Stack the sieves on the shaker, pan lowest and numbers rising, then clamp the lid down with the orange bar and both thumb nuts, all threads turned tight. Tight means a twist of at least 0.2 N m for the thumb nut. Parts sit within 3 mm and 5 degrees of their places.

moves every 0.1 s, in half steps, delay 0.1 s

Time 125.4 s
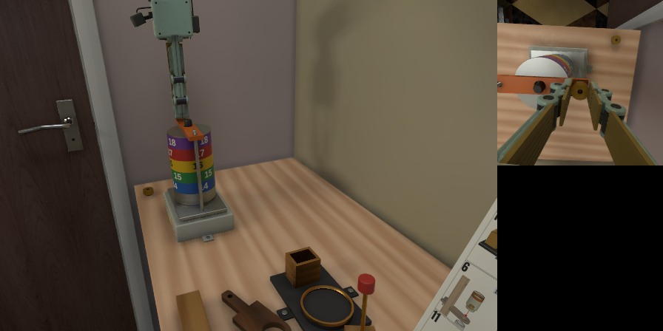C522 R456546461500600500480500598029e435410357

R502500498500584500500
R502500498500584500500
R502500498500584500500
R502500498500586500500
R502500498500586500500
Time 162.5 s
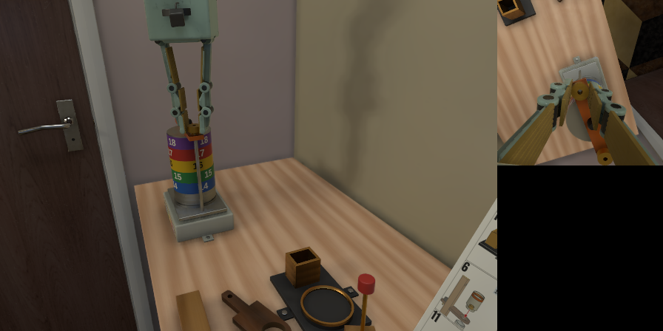C522 R469547427500600500401500512029e442389338

hold
hold
hold
hold
R500500500500494500500
R500500500500466500500
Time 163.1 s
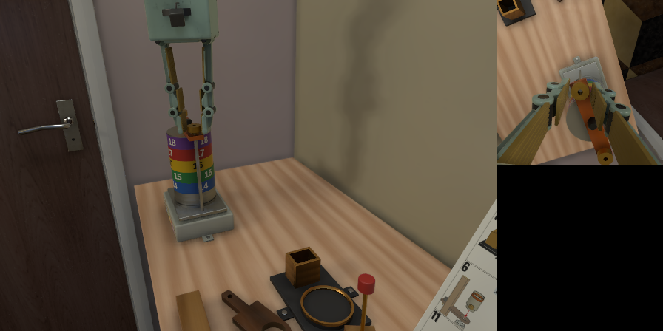C522 R469547427500600500401500512039e442389338

R500500500500436500500
R500500500500418500500
R500500500500416500500
R500500500500416500500
R500500500500416500500
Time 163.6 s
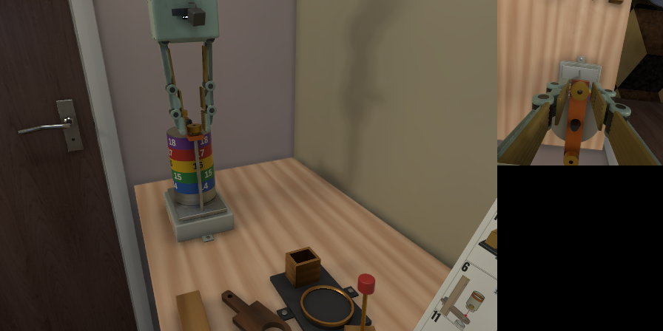C522 R469547427500600500412500452039e442389338

R500500500500416500500
R500500500500416500500
R500500500500418500500
R500500500500418500500
R500500500500416500500
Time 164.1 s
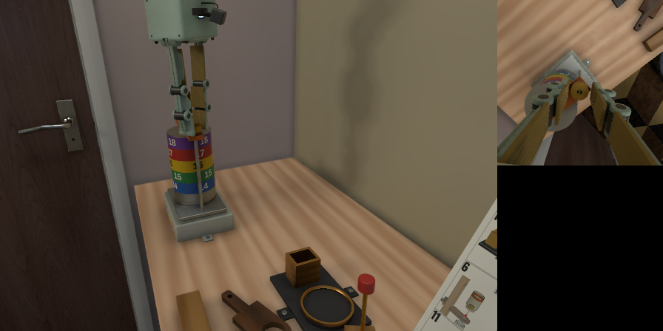C522 R469547427500600500469500405039e442389338

R500500500500416500500
R500500500500416500500
R500500500500418500500
R500500500500418500500
R500500500500416500500
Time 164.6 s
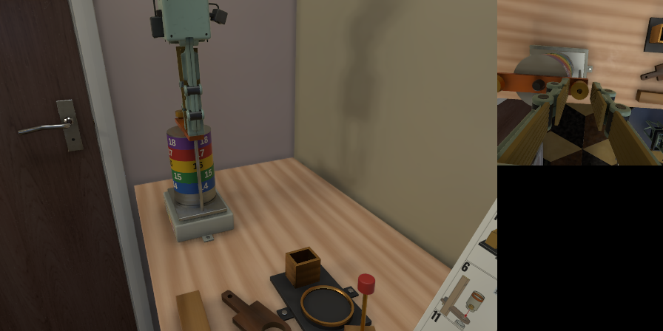C522 R469547427500600500536500407039e442389338

R500500500500416500500
R500500500500416500500
R500500500500416500500
R500500500500418500500
R500500500500418500500
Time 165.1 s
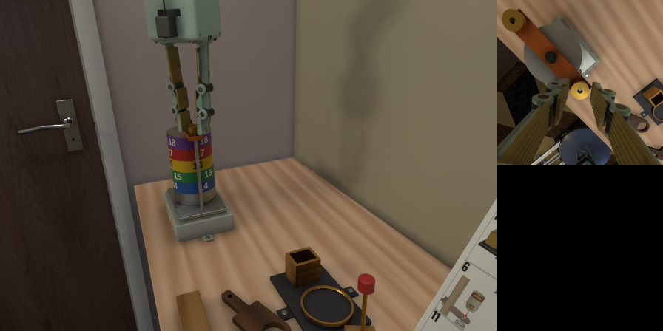C522 R469547427500600500591500458039e442389338

R500500500500416500500
R500500500500416500500
R500500500500416498500
R500500500500418498500
R500500500500418500500
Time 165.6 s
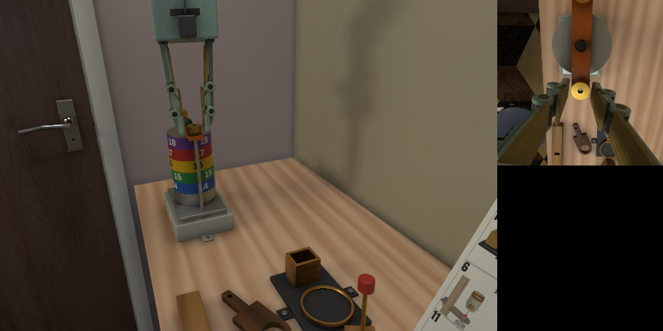C522 R469547427500600500592500539039e442389338

R500500500500416500500
R500500500500416500500
R500500500500416500500
R500500500500418500500
R500500500500418500500
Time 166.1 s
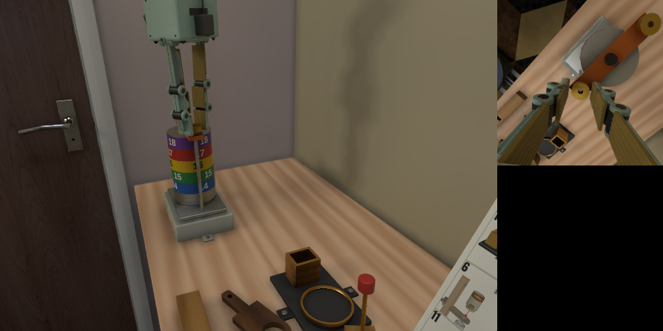C522 R469547427500600500540500592039e442389338

R500498500500416500500
R500500500500416500500
R500500500500416500500
R500500500500416500500
R500500500500416500500
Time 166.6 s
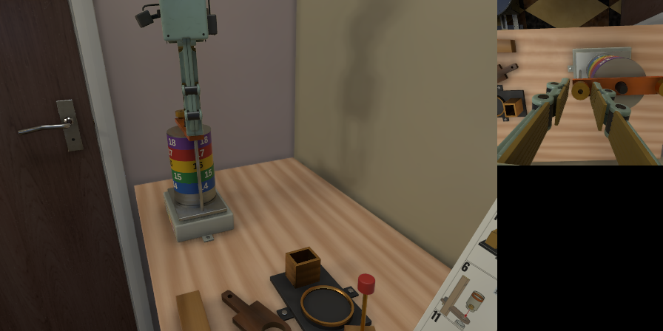C522 R469547427500600500466500594039e442389338

R500500500500418500500
R500500500500418500500
R500500500500422500500
R500500500500450500500
hold
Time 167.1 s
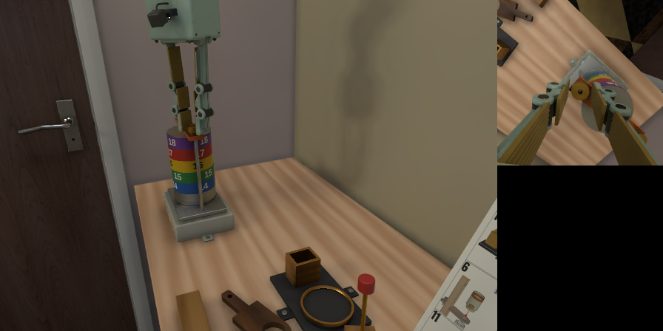C522 R469546427500600500415500553039e442389338

R500500500500498500500
hold
hold
R500500500500500500483
hold
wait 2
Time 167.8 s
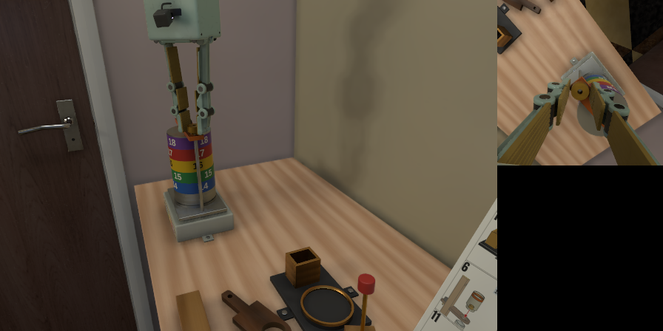C522 R469547427500600500411500545030e442389338

hold
hold
R500500500500506500493
R500500500500534500500
R500500500500566500504
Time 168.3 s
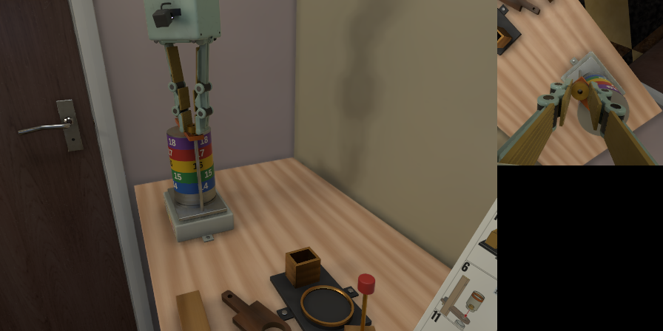C522 R469547427500600500415500553028e442389338

R500500500500582500500
R500500500500582500500
R500500500500582500500
R500500500500584500500
R500500500500584500500
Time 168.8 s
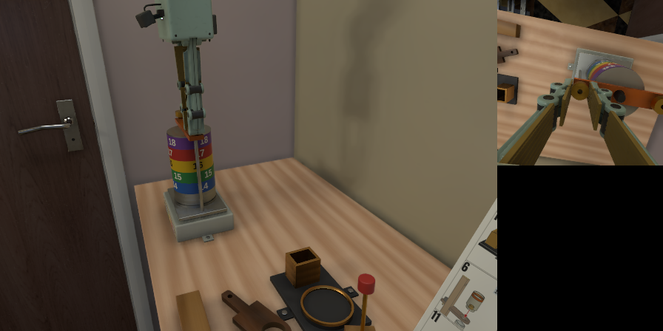C522 R469547427500600500475500597028e442389338

R502500500500584500500
R502500498500584500500
R502500498500584500500
R500500498500582500500
R500500498500582500500
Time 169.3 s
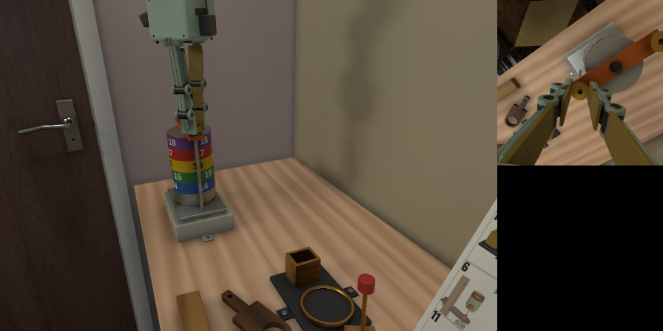C522 R469547428500600500542500591028e442389338

R500500498500584500500
R502500498500584500500
R502500498500584500500
R500500498500584500500
R500500498500584500500
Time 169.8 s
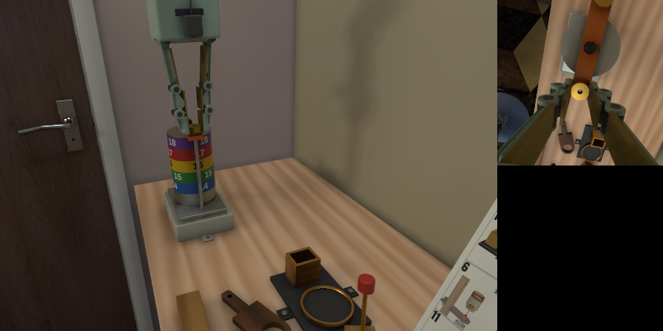C522 R469547428500600500595500530028e442389338

R500500498500582500500
R500500498500582500500
R500500498500584500500
R500500498500584500500
R500500498500584500500
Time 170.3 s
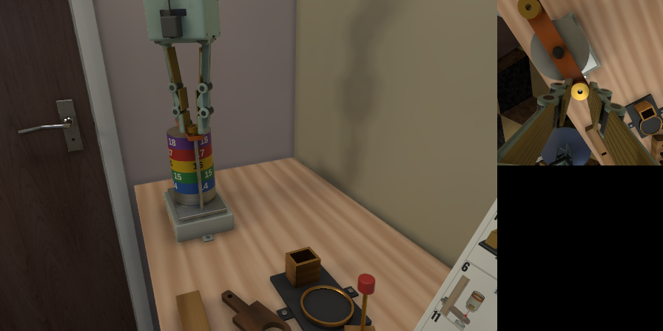C522 R469547428500600500593500463028e442389338

R500500498500584500500
R500500498500584500500
R500500498500584500500
R500500498500582500500
R500500498500582500500
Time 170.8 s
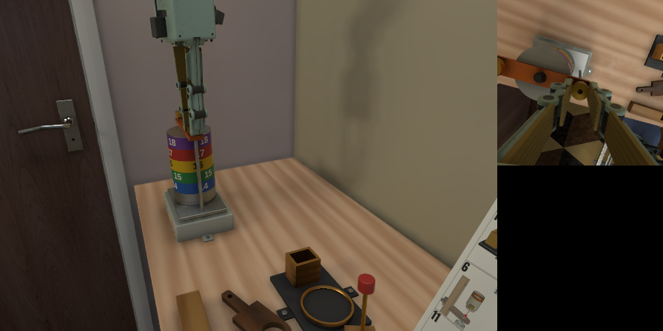C522 R469547428500600500542500409028e442389338

R500500498500584500500
R500500498500584500500
R500500498500584500500
R500500498500584500500
R500500498500584500500
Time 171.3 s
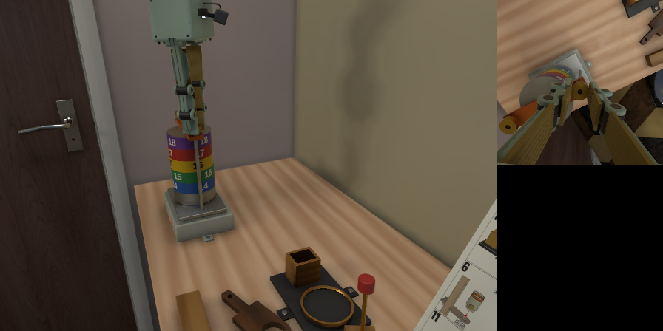C522 R469547427500600500468500405028e442389338

R500500500500582500500
R500500500500582500500
R500500500500584500500
R500500500500584500500
R500500500500584500500
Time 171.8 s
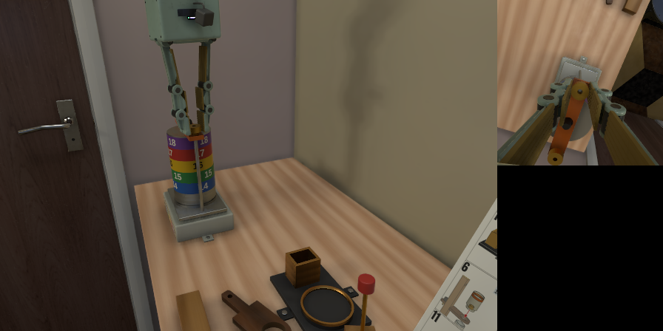C522 R469547427500600500412500453028e442389338

R500500500500584500500
R500500500500578500500
R500500500500550500500
hold
hold
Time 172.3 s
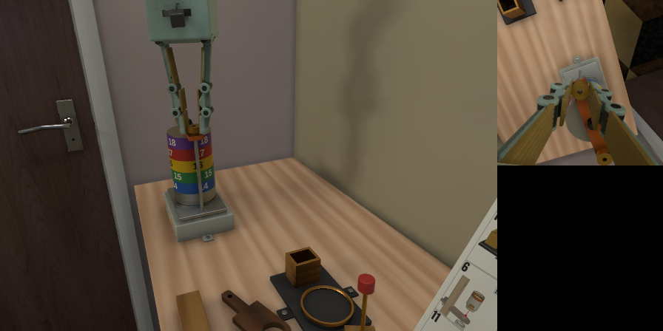C522 R469547427500600500401500512028e442390338

hold
R500500500500500500511
hold
hold
hold
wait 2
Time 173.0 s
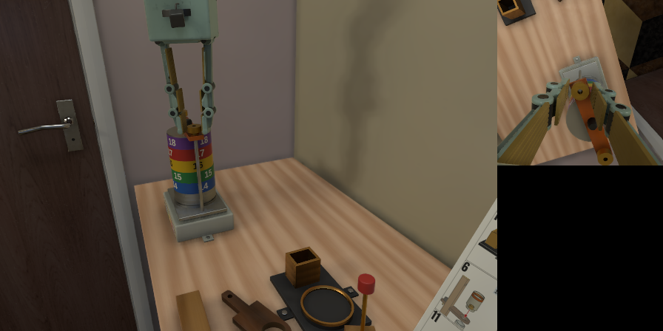C522 R469547427500600500401500512040e442390338

R500500500500482500500
R500500500500450500500
R500500500500424500500
R500500500500416500500
R500500500500416500500
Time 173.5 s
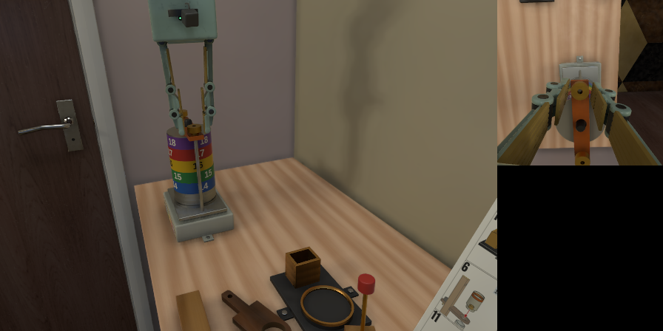C522 R469547427500600500404500473039e442390338

R500500500500416500500
R500500500500416500500
R500500500500416500500
R500500500500418500500
R500500500500418500500
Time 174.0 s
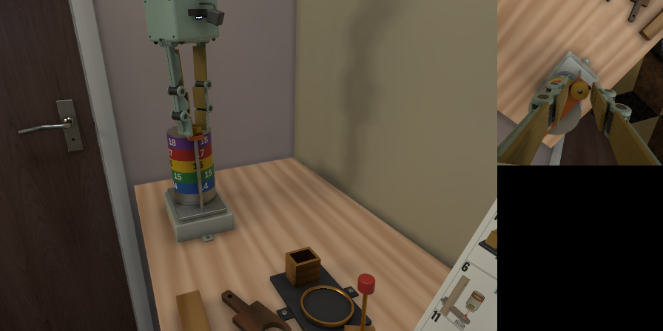C522 R469547427500600500449500414040e442389338

R500500500500416500500
R500500500500416500500
R500500500500416500500
R500500500500418500500
R500500500500418500500
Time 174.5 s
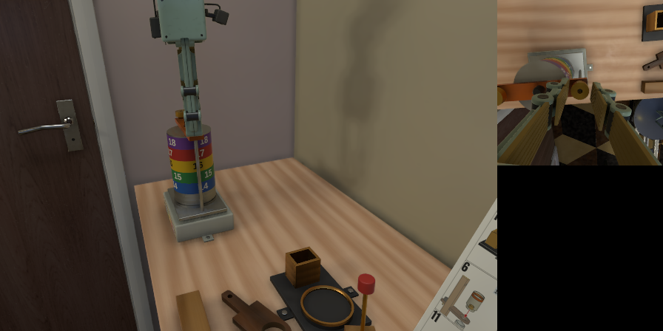C522 R469547427500600500522500403040e442389338

R500500500500416500500
R500500500500416500500
R500500500500416500500
R500500500500416500500
R500500500500418500500
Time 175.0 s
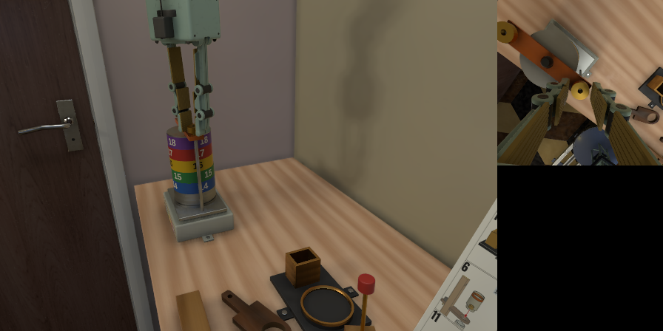C522 R469547427500600500583500445040e442389338

R500500500500418500500
R500500500500416500500
R500500500500416498500
R500500500500416498500
R500500500500418500500
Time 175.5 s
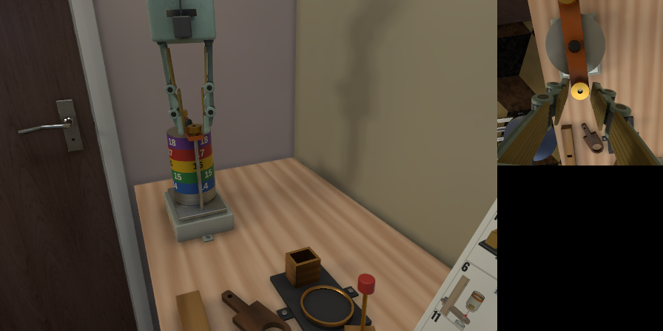C522 R469547427500600500597500525040e442389338

R502500500500418500500
R502500500500416500500
R500500500500416500500
R500500500500416500500
R500500500500418500500
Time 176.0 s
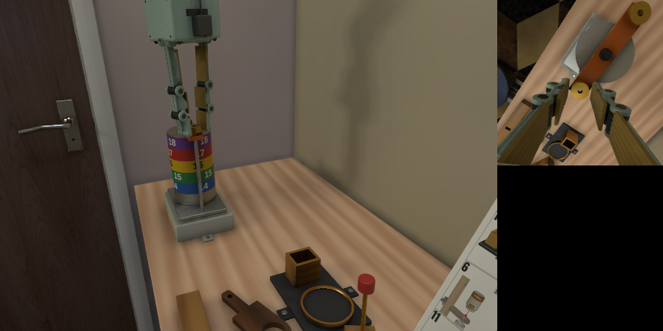C522 R469547427500600500560500580039e442389338

R498500498500418500500
R500500500500416500500
R500500500500416500500
R500500500500416500500
R500500500500416500500
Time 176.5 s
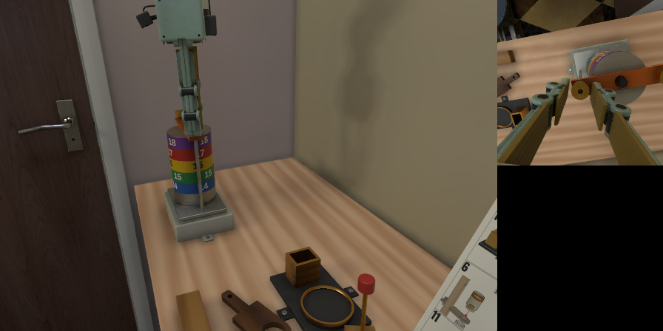C522 R469547427500600500480500598040e442390338

R500500500500418500500
R500500500500418500500
R500500500500416500500
R500500500500416500500
R500500500500434500500
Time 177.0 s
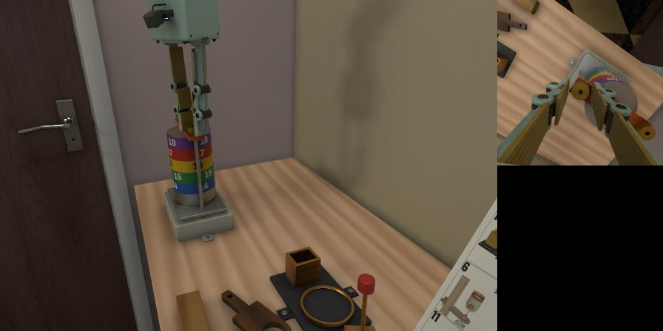C522 R469547427500600500423500563039e442390338

R500500500500468500500
hold
hold
R500500500500500500482
hold
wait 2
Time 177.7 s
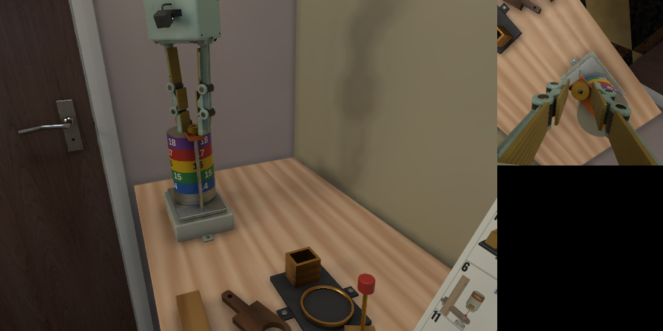C522 R469547427500600500411500545035e442390338

hold
hold
R500500500500506500500
R500500500500534500500
R500500500500566500500
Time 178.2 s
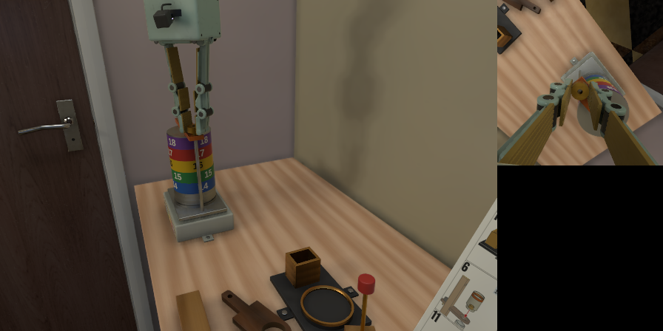C522 R469547427500600500411500546029e442390338

R500500500500582500500
R500500500500584500500
R500500500500582500500
R500500500500582500500
R500500498500584500500
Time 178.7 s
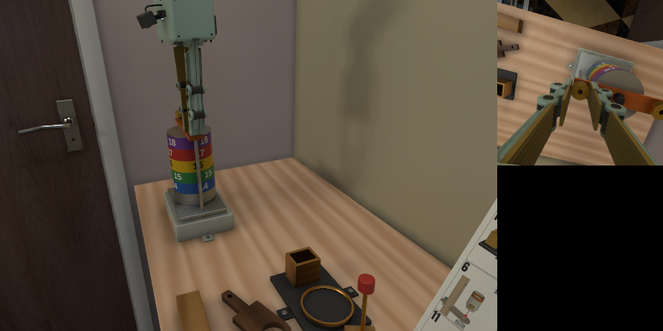C522 R469547427500600500467500594029e442390339

R500500498500584500500
R500500498500584500500
R500500498500584500500
R500500498500570500500
R500500498500548500500
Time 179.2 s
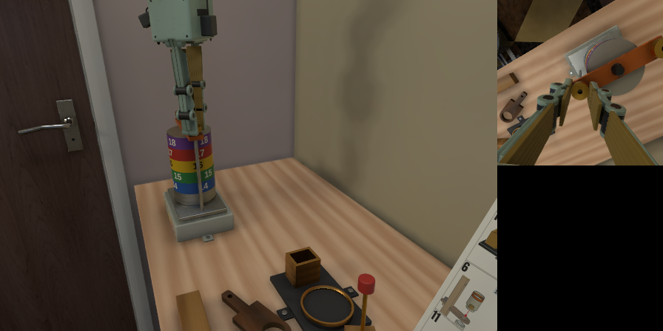C522 R469547428500600500534500594029e442390338

R500500498500532500500
R500500498500528500500
R500500498500528500500
R500500498500526500500
R500500498500526500500
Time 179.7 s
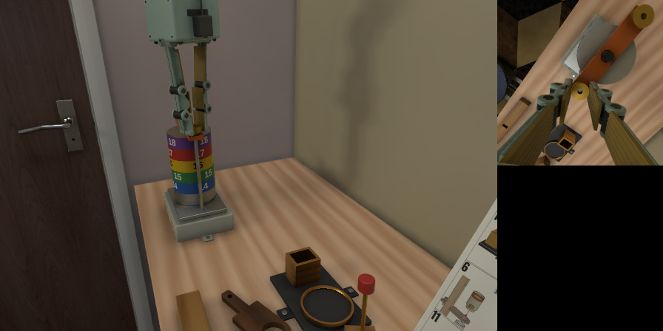C522 R469547428500600500566500575029e442390338

R500500498500530500500
R500500498500548500500
R500500498500568500500
R500500498500580500500
R500500498500584500500
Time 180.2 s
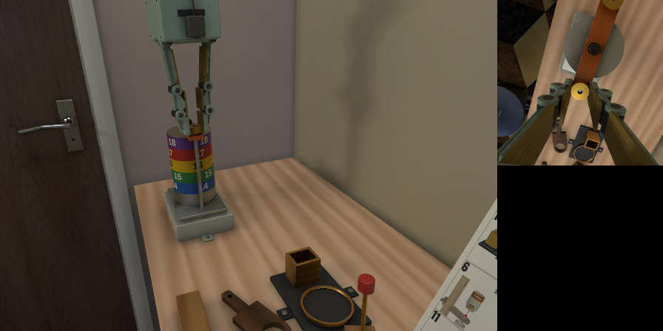C522 R469547428500600500589500546029e442390338

R500500498500584500500
R500500498500584500500
R500500498500584500500
R500500498500584500500
R500500498500582500500
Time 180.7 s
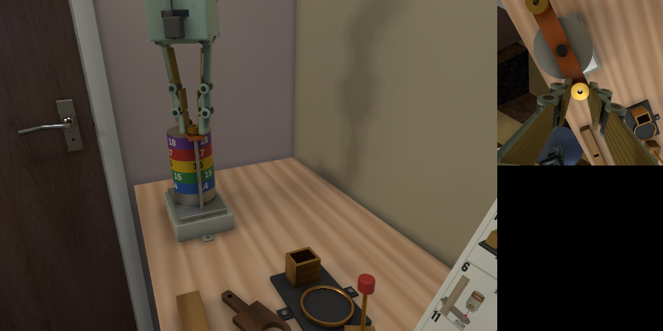C522 R469547428500600500594500465029e442390338

R500500498500582500500
R500500498500584500500
R500500498500584500500
R500500498500584500500
R500500498500584500500
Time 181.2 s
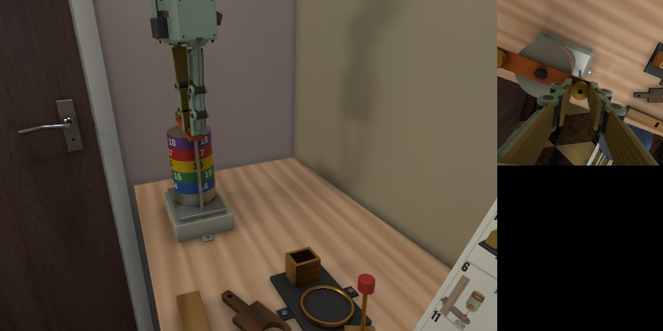C522 R469547428500600500550500414029e442389338

R500500498500584500500
R500500498500584500500
R500500498500584500500
R500500498500584500500
R500500498500584500500
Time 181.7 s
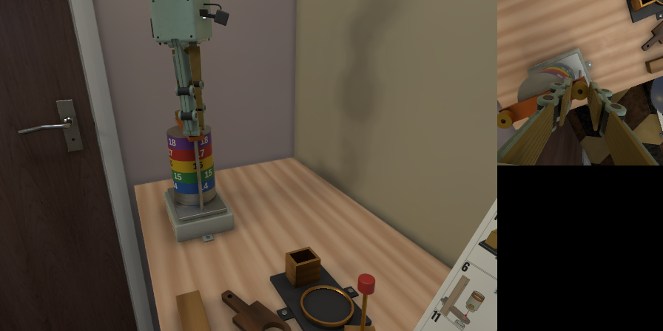C522 R469547427500600500477500403029e442389338

R500500498500584500500
R500498500500578500500
R500498500500560500500
R500498500500542500500
R500498500500532500500
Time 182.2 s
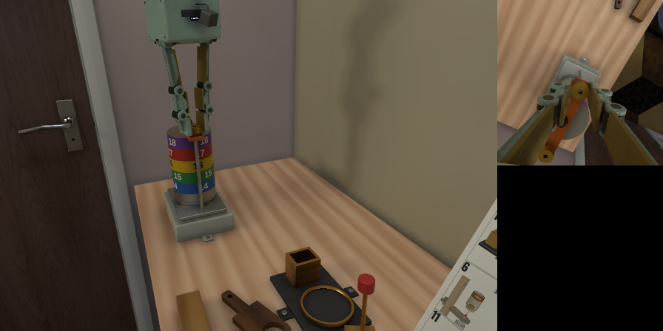C522 R469547427500600500421500439029e442390338

R500498500500530500500
R500498500500530500500
R500498500500530500500
R500498500500530500500
R500498500500530500500
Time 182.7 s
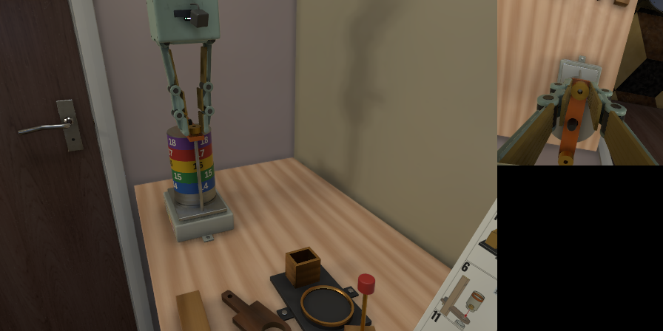C522 R469547427500600500407500464029e442390338

R500498500500530500500
R500498500500530500500
R500498500500532500500
R500500500500494500500
hold
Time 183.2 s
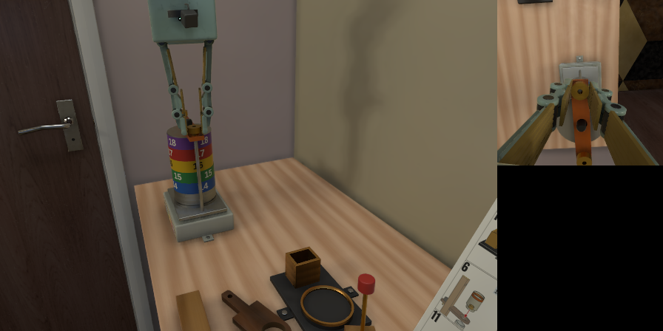C522 R469547427500600500401500486029e442390338

R500500500500488500500
hold
hold
R500500500500532500500
R500500500500564500500
R500500500500554500500
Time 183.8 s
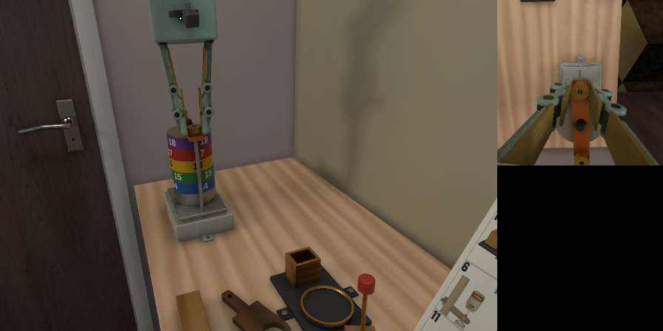C522 R469547427500600500400500492029e442390338

R500500500500524500500
R500500500500508500500
hold
hold
R500500500500502500515
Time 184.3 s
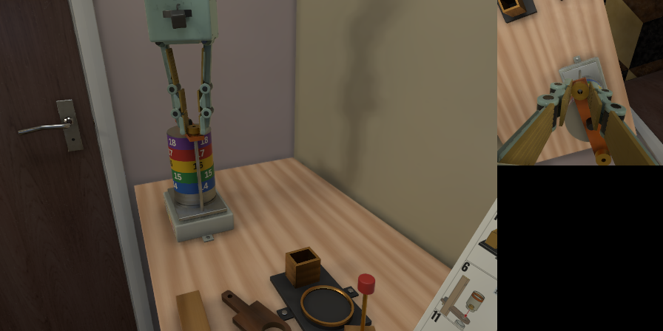C522 R469547427500600500400500509029e442390338

hold
hold
hold
hold
hold
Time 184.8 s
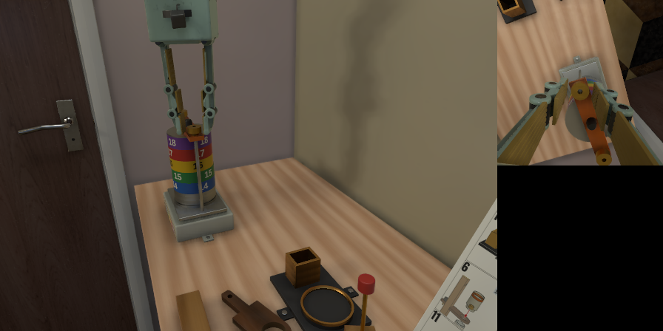C522 R469547427500600500400500510044e442390338

R500498500500498500500
R500492500500470500500
R500486500500438500500
R500482500500418500500
R500480500500414500500
R500480502500416500500
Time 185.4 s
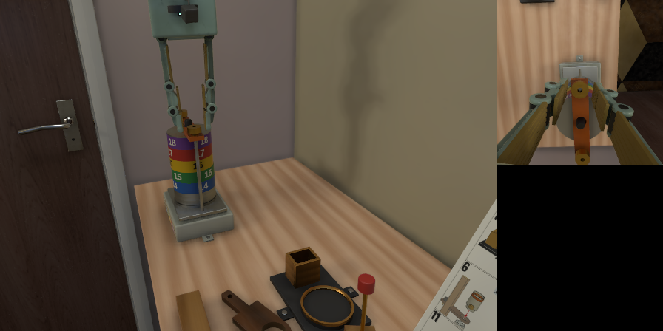C522 R469545427500600500404500473044e442388337

R498480504500416500500
R499484506500416500500
R497486508500416500500
R495488513500416500500
R494490517498416500500
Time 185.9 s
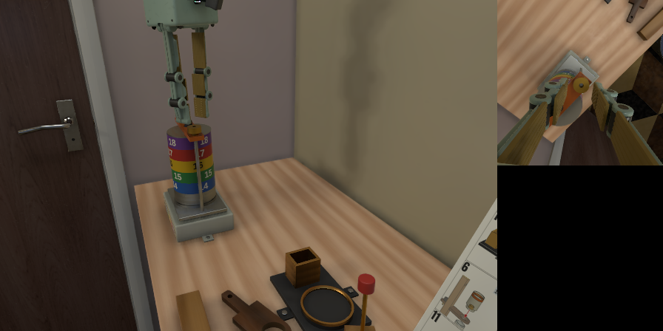C522 R468540428500600500449500414044e441387336

R492494519498416500500
R490496523500414500500
R489496527502412500500
R489496531502412500500
R487498533500412500500
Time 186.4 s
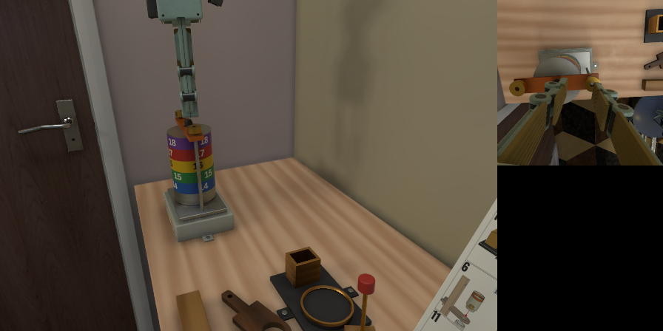C522 R466538434500600500525500403044e440389339

R487500531500412500500
R487502533500412500500
R489500533502412500500
R487500533502412500500
R487500533502412500500
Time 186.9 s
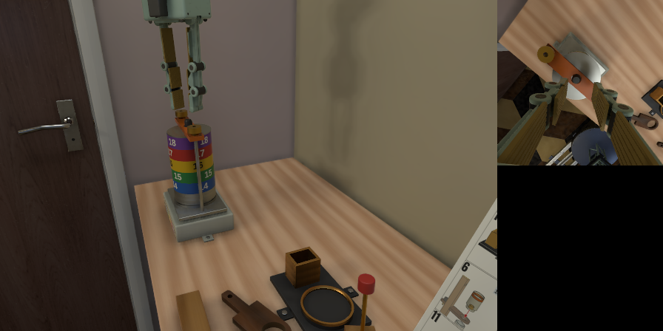C522 R463538443500600500591500458044e437395345

R485502534500412500500
R487502533500412500500
R487500533502412502500
R489502531502412502500
R489502531502412500500
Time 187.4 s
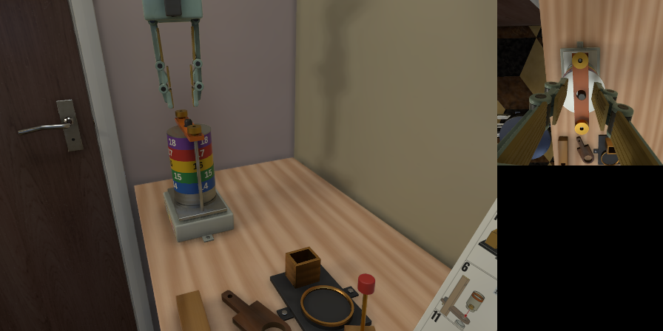C522 R459538451500600499596500528044e436400349

R489502527502414500500
R490504521502416500500
R494508519502416500500
R494506517502416500500
R494508517502416500500
